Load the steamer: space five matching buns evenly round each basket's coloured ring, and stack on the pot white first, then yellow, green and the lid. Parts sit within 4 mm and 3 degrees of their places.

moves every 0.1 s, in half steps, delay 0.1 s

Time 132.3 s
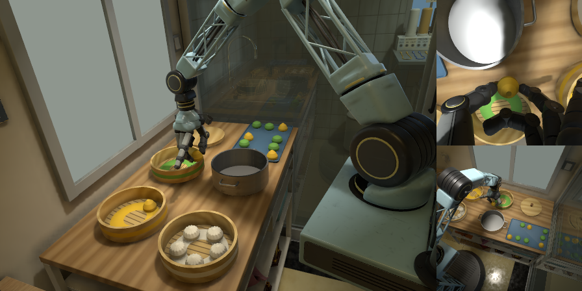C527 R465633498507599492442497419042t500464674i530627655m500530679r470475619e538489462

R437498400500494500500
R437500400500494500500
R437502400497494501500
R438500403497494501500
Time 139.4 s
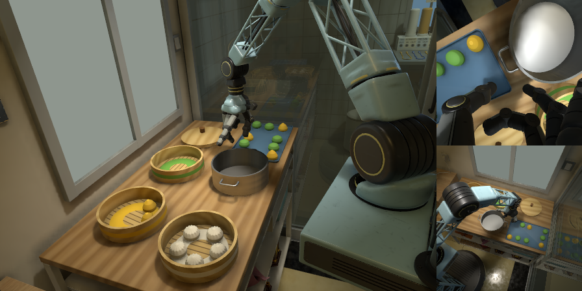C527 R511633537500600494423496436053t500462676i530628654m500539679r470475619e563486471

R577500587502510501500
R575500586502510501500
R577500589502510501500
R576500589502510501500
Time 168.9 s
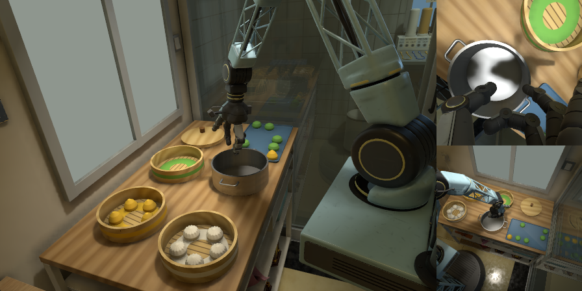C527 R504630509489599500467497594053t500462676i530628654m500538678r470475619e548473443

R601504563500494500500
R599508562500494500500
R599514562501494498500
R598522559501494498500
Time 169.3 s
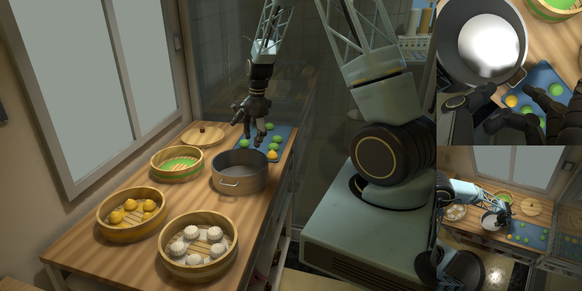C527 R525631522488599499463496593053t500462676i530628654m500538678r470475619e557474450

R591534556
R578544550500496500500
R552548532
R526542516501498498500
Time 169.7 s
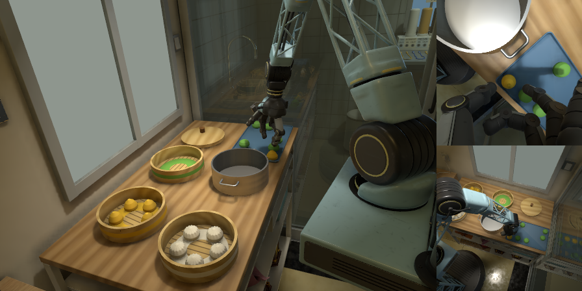C527 R542638532488599498460497592053t500462676i530628654m500538678r470475619e564479461

R509524504
R502508501
hold
hold
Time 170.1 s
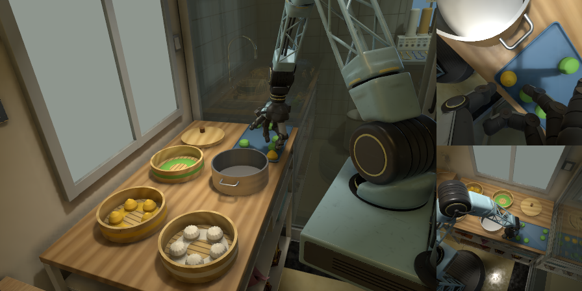C527 R544643534489599499460497591053t500462676i530628654m500538678r470475619e565482466

hold
R498516504500502500500i500499500e491510511
R496532505500504500500e486518522
R495546506500506500500i500499501e487526529
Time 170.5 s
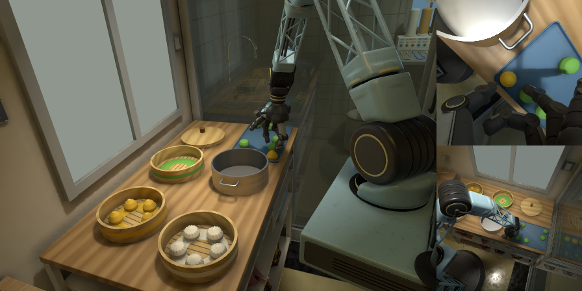C527 R544645534489599499460497592053t500462676i530627655m500538678r470475619e564482466

R498548505500508500500i500499501
R499538502
R499526502i500499501
R495512511502500501500
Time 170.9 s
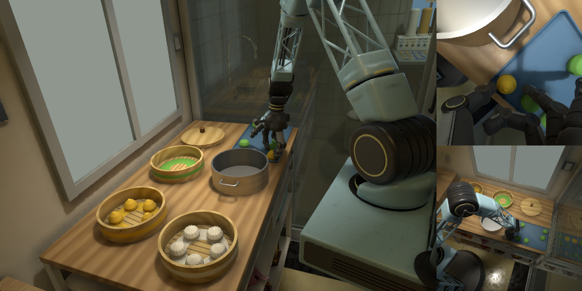C527 R543653535489599499464497593053t500462676i530625656m500538678r470475619e562488472

R492506523
R491504520
R497506507
R502506496
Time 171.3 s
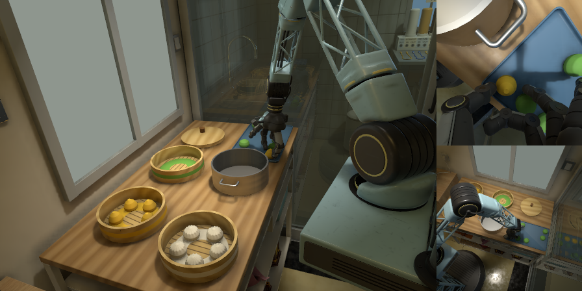C527 R542655538489599499464497593053t500462676i530626656m500538678r470475619e561490475

R502508495
R502508496
R501508498
hold
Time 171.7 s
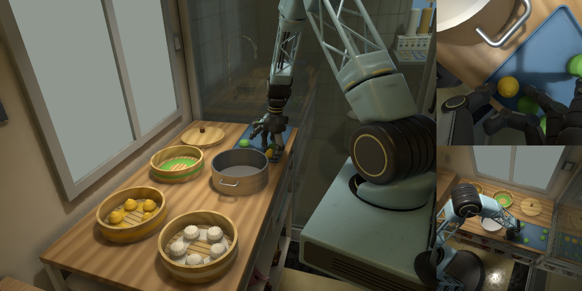C527 R542656537489599499464496593053t500462676i530626656m500538678r470475619e561491476

Rt500499501
hold
Rt500498501
Rt500498501
Rt500503501m500494501
Rt500510500
Rt500513500m500494501
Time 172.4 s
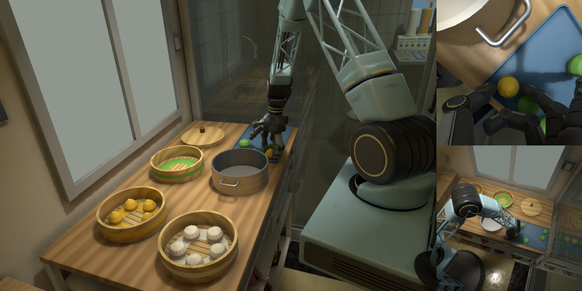C527 R542656537489599499464497593050t500462676i530626656m500536679r470475619e561491476

Rt500514498m500493500
Rt500513498m500492500
Rt500509497m500491499
Rt500506497
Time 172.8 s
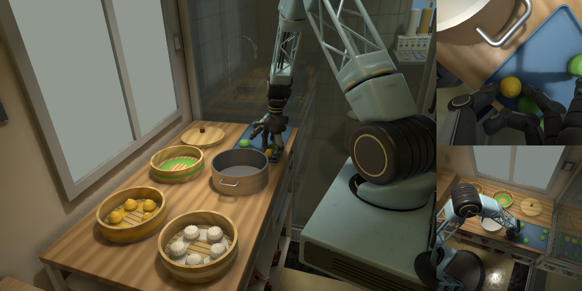C527 R542656537489599499464497593041t500471676i530626656m500535680r470475619e561491476

Rt500502496
Rt500499497
Rt500497498
Rt500496500
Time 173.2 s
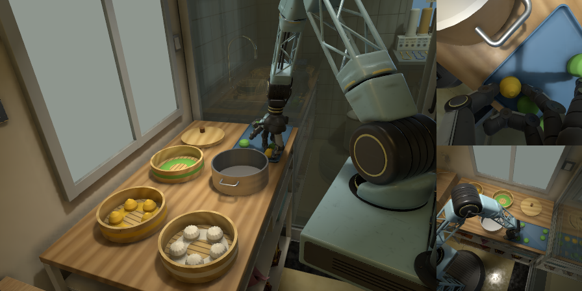C527 R542656538489599500464496593042t500468674i530626656m500533680r470475619e561491476

Rt500496502
hold
R498496499
R499478497t500507501
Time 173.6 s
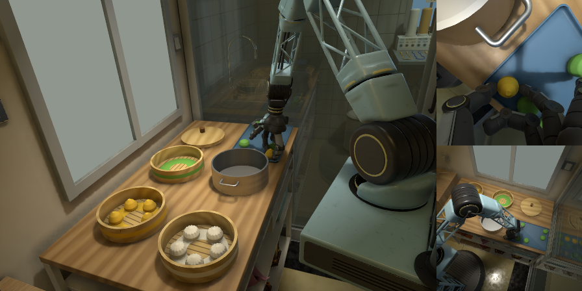C527 R542656537489599500464496593043t500463676i530626656m500529679r470475619e561491476

R497450497t500510501
R485418489500492500500t500511500m500495499
R469402475500486500500t500513499
R448408459500482500500t500513497
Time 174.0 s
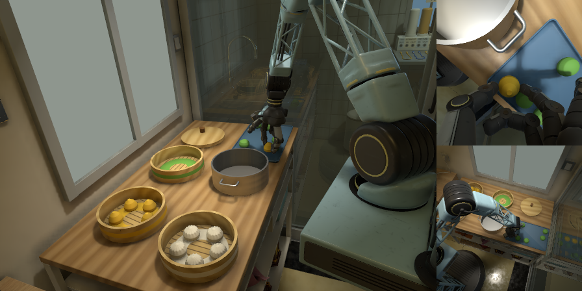C527 R540645536489599499461496592041t500467677i530626656m500531680r470475619e562486470

R433422444498480499500t500511496
R417444435498480499500t500505496
R411458430498480499500
R408472426500480500500
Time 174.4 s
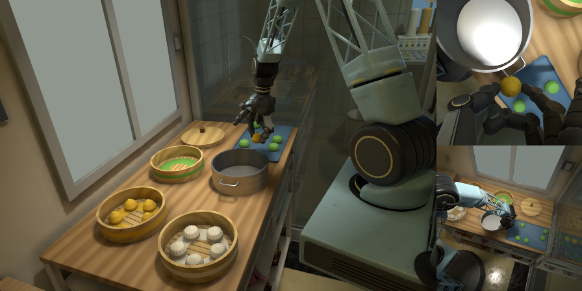C527 R526630524489599498449496586041t500470676i530626656m500534681r470475619e560476455

R406482425500480500500
R404490425499480502500
R405494423497480501500
R405496423497480501500
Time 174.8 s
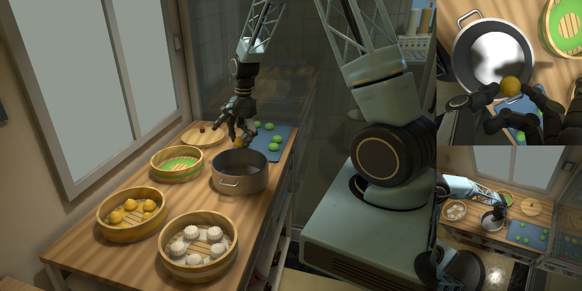C527 R507627509489599497437496578041t500469675i530626656m500534681r470475619e555473445

R403498422500480500500
R404500425500480500500
R405500423499480502500
R406500425499480502500
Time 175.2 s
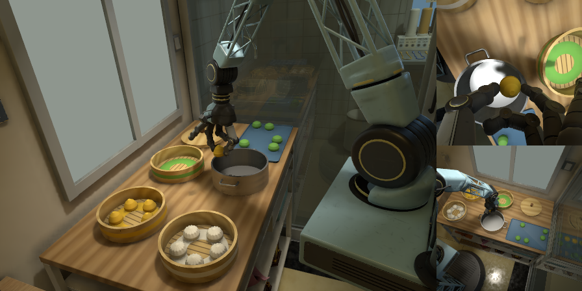C527 R488627493491599495427496568041t500469675i530626656m500534681r470475619e548472440

R407500424499480502500
R405500423500482500500
R404500425500482500500
R404498425499480502500
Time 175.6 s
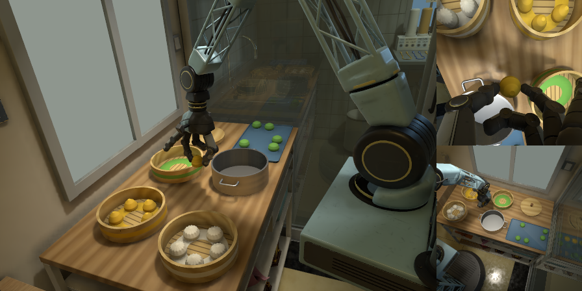C527 R469627478491599494418497558041t500469675i530626656m500534681r470475619e540474435

R404498425499480502500
R407500424499480502500
R405500423500480500500
R405500423500480500500
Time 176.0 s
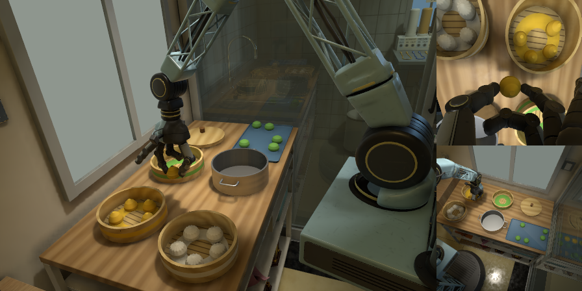C527 R450626462492599492411496545041t500469675i530626656m500534681r470475619e531477431

R404502425499482502500
R406506425499480502500
R406512425499480502500
R409522424500480500500
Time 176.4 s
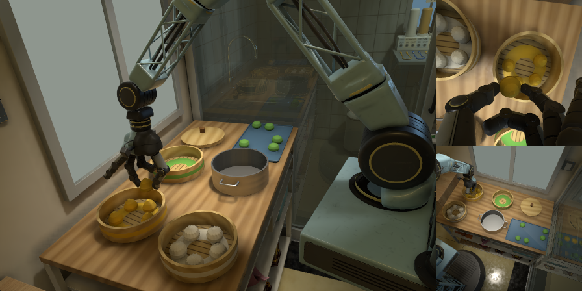C527 R431627447494599491405497532041t500469675i530626656m500534681r470475619e520482428

R413534431499482502500
R436544447499484502500
R462550468499488502500
R486538487
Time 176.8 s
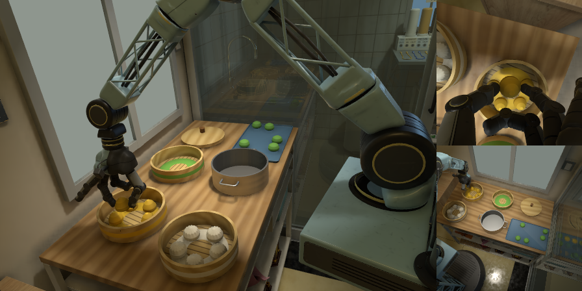C527 R415635434495599490402497521041t500469675i530626656m500534681r470475619e508491425

R495522498501498503500
R499506502
R502502501
hold
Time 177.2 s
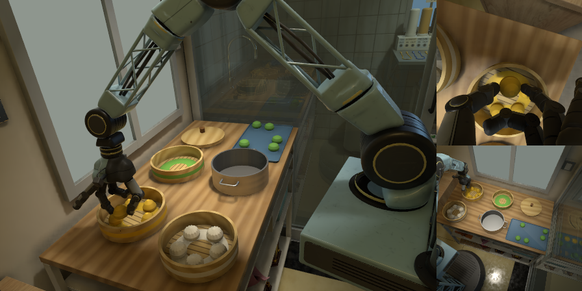C527 R414639433494599491402496519041t500469675i530626656m500534681r470475619e504494425

hold
hold
R499518502t500496502
R501538503t500495502
R501558503
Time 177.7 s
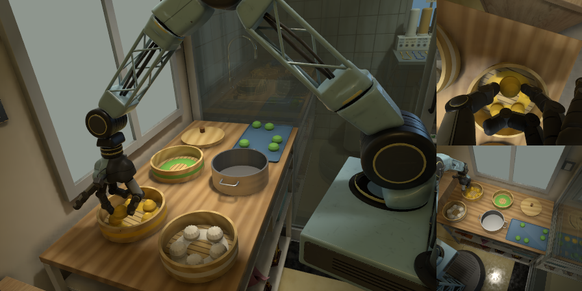C527 R414640433494599491402496519041t500468675i530626656m500533680r470475619e504495426

R499558502t500499501
R500548500t500504500
R500534500t500508498
R502520501
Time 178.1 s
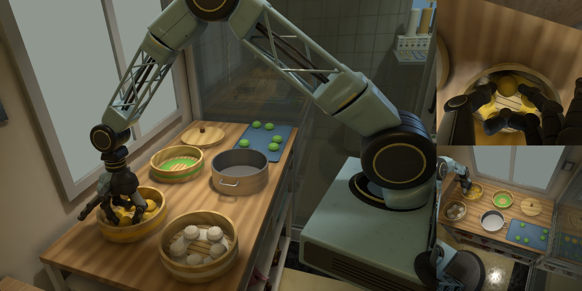C527 R414651434494599490402496519042t500462677i530626656m500528679r470475619e499500427

R500510500
R500504500t500504499
Rt500506498
Rt500507498
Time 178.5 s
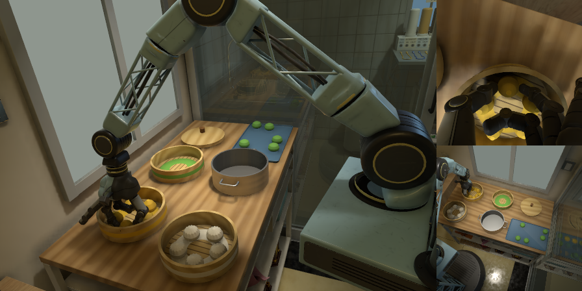C527 R414654433494599491402496519041t500465676i530626656m500530680r470475619e497502428

Rt500509497
Rt500509497
Rt500496499m500505500
Rt500493500
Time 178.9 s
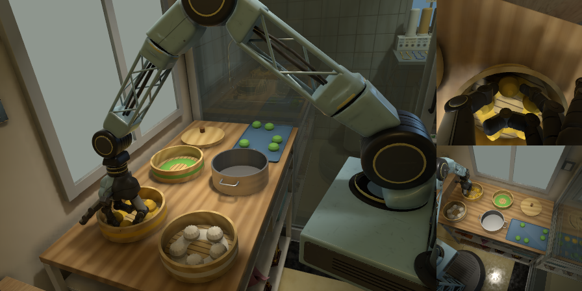C527 R414654433494599491402496519041t500467675i530626656m500532680r470475619e497502428

Rt500491501
Rt500492501m500503499
Rt500497501m500503499
Rt500501500m500503499
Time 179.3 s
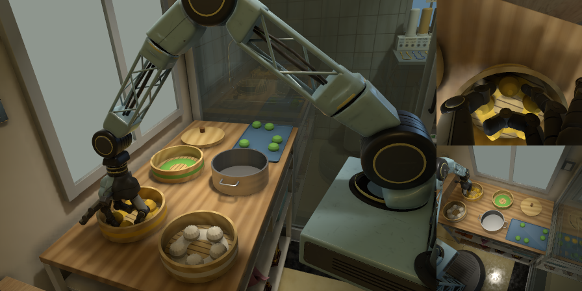C527 R414654433494599491402496519053t500460676i530626656m500536680r470475619e497502428

Rm500502499
hold
hold
Rt500501500
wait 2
R500476500
R501448503
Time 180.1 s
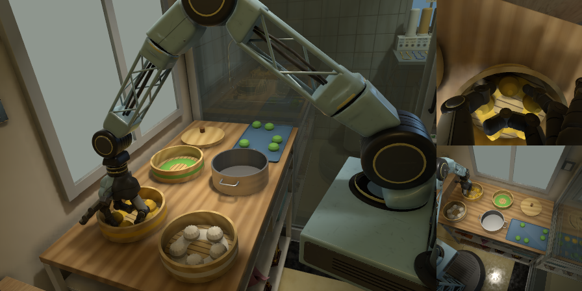C527 R414654433494599491402496519054t500461676i530626656m500538678r470475619e497502428

R508416512
R522408525501498498500
R542422554
R560448577501498498500
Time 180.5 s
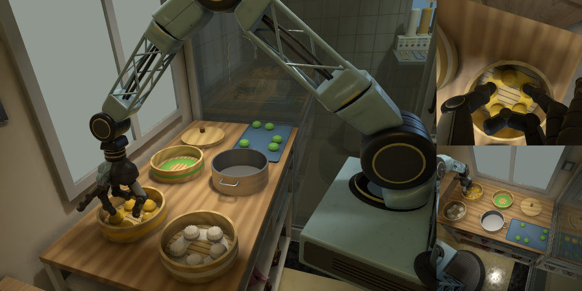C527 R416640436494599491402496519054t500461676i530626656m500538678r470475619e505494427

R572474593501498498500
R574488594501496498500
R574496594
R576500595501498498500
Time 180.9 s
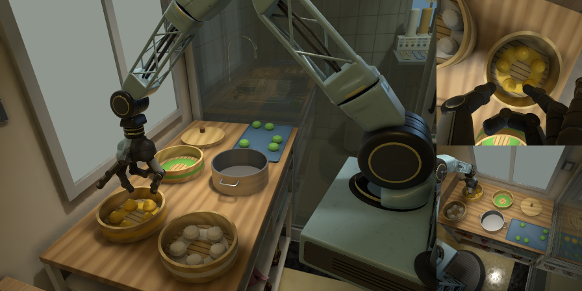C527 R429633453495600492401496517054t500461676i530626656m500538678r470475619e516487433

R576500595503498499500
R576500595503496499500
R573500596
R576500595503498499500
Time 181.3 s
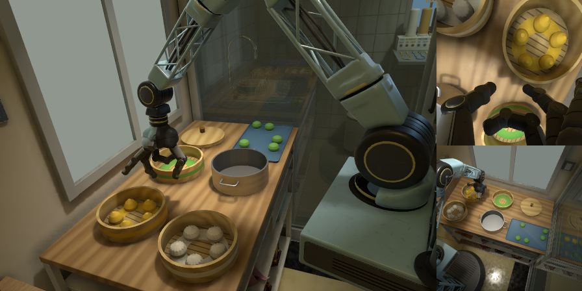C527 R444633472495600493401496514054t500461676i530626656m500538678r470475619e524485441

R574500594503498499500
R574498594503496499500e534498533
R575502597e532500536
R576502595501498498500e534502537
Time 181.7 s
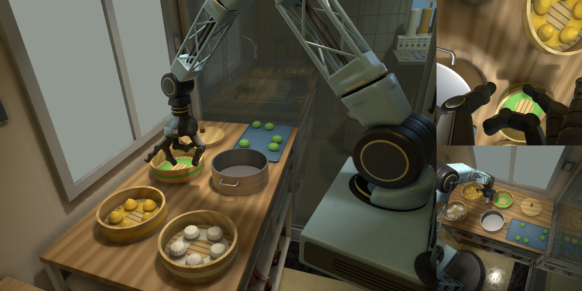C527 R459633491495600494401496512054t500461676i530626656m500538678r470475619e532484449

R574500594503498499500
R574500594503496499500
R574500594
R576500595503498499500
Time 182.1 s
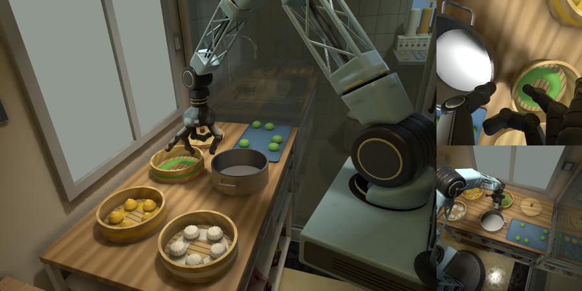C527 R474633511496600494401496510054t500461676i530626656m500538678r470475619e539485457

R576500595503498499500
R577500593503496499500
R576500595
R576500595502498501500
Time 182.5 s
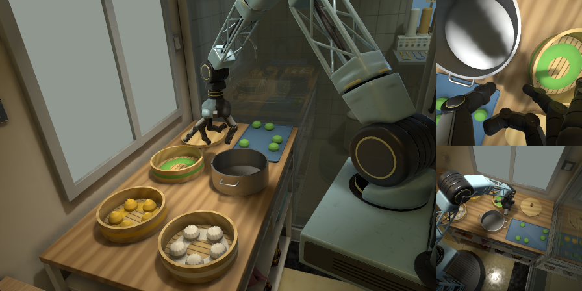C527 R490633530496600495400496508054t500461676i530626656m500538678r470475619e547487466

R574500594502498501500
R574500594503498499500
R574500594503496499500
R575500592
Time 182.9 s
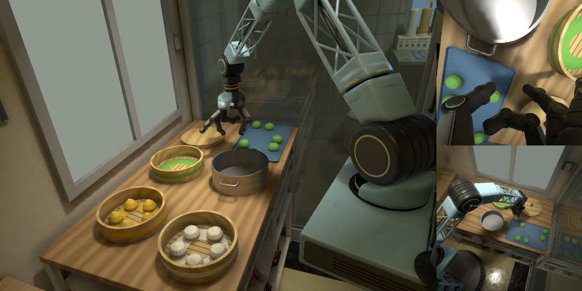C527 R505633549496600496400496506054t500461676i530626656m500538678r470475619e554492475

R576500595503498499500
R576500595503498499500
R574500594504496500500
R576502595
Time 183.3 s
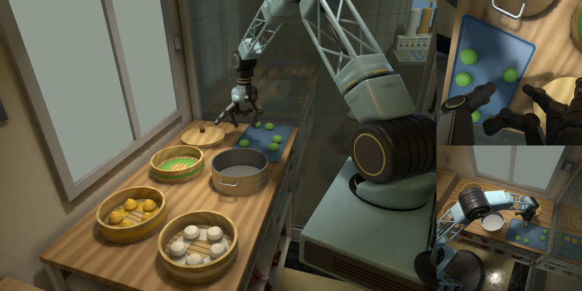C527 R520633569496600497400496504054t500461676i530626656m500538678r470475619e561498484

R575502592503498499500
R574504594503498499500
R574506594
R573512592502498501500
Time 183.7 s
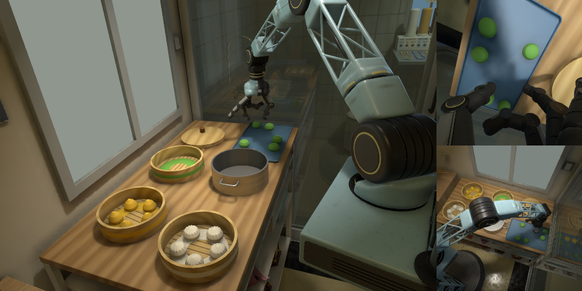C527 R535633588496600498400497502054t500461676i530626656m500538678r470475619e568508493

R568524587504496500500
R562536578
R542542554
R523540528
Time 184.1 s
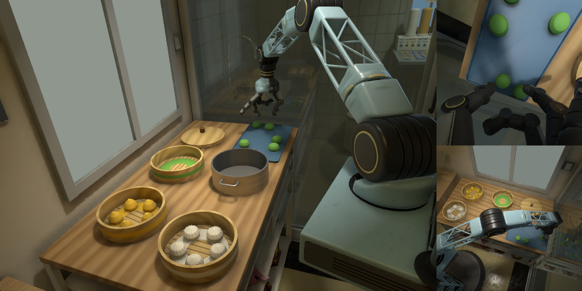C527 R549637606496600499400496500054t500461676i530626656m500538678r470475619e575522503

R506524507502498501500
R500508500
hold
hold
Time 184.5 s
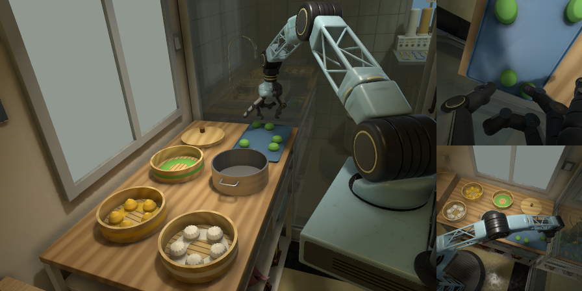C527 R552643610496600500400496499054t500461676i530626656m500538678r470475619e576527506

hold
R499514502
R499532502
R499548502
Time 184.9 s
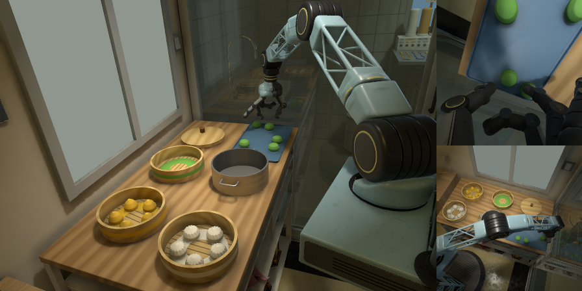C527 R552644610496600500400496499054t500461676i530626656m500538678r470475619e576527506

R499550502
R500542500
R500530500
R501518498
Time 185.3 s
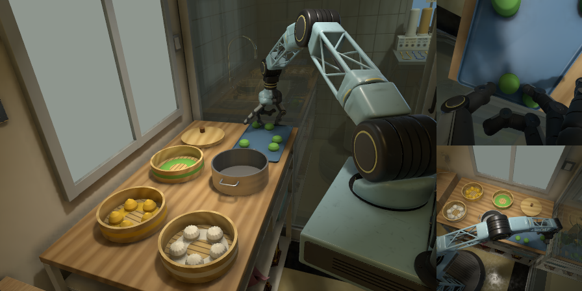C527 R552653610496600500400496499054t500461676i530626656m500538678r470475619e576533509

R501512498
R500506500
hold
hold
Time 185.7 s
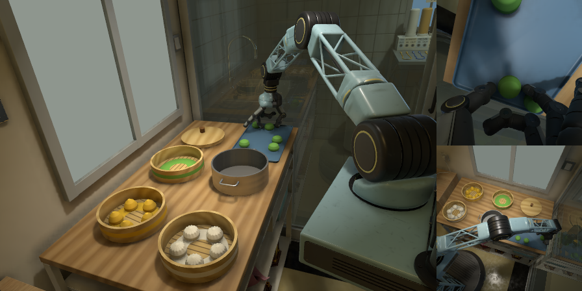C527 R552656610496600500400496499054t500461676i530626656m500538678r470475619e576534509

hold
Rt500504500m500494500
hold
Rt500504500
Rm500494500
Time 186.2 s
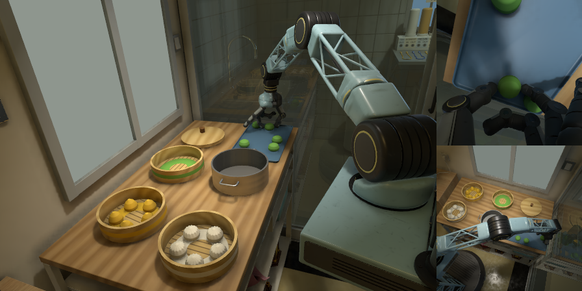C527 R552656610496600500400496499047t500464676i530626656m500534678r470475619e576534509

Rm500494500
Rm500494500
Rm500494500
Rt500502500m500493499
Rt500503500m500492499
Rt500504500m500491498
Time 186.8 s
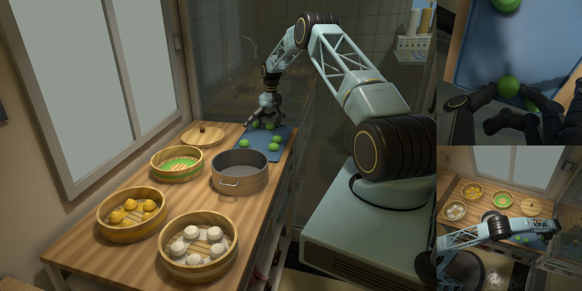C527 R552656610496600500400496499042t500464676i530626656m500529679r470475619e576534509

Rt500506499
Rt500507499
hold
R499488497
R498466495
R489438486500492500500
R474416475500478500500
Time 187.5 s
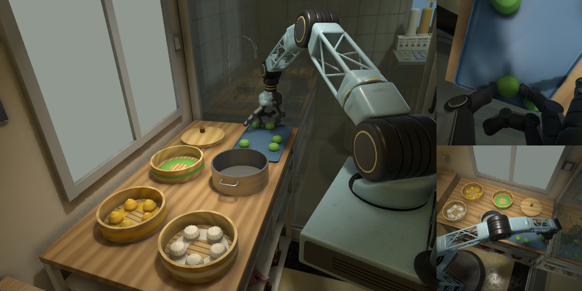C527 R552653610496600500400496499041t500464676i530626656m500528679r470475619e576532509

R456416461500468500500
R438430446500462500500
R424452434498460499500
R418468428498460499500
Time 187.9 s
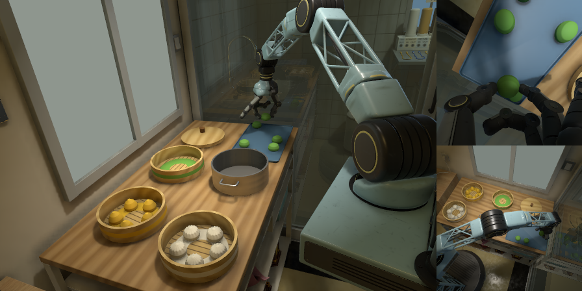C527 R544638602496600500402496480041t500464677i530626656m500528679r470475619e575519502

R417480426498460499500
R416488423500460500500
R414494422500460500500
R414498422500460500500
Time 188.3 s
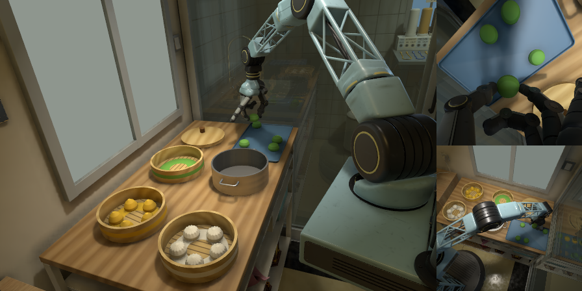C527 R527633587497600499412496453041t500465677i530626656m500528679r470475619e570509495

R414500422498460499500
R414500422498460499500
R414498422498460499500
R414498422499460502500
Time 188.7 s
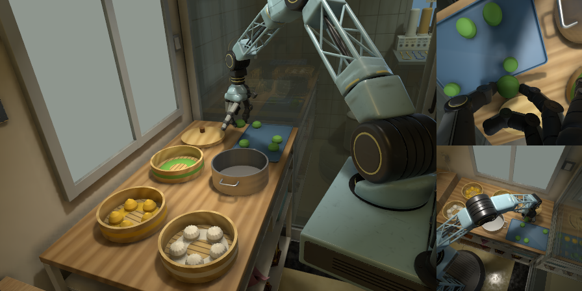C527 R510633571498600498429497430041t500465677i530626656m500528679r470475619e564504489

R414500422499460502500
R414500422500460500500
R414498422500460500500
R415498421498460499500
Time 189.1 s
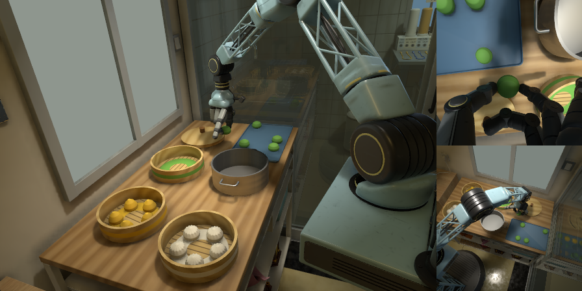C527 R493633556498600497452497413041t500465677i530626656m500528679r470475619e558501485

R417498421498460499500
R415500421497460501500
R412502422499460502500
R414504422499460502500
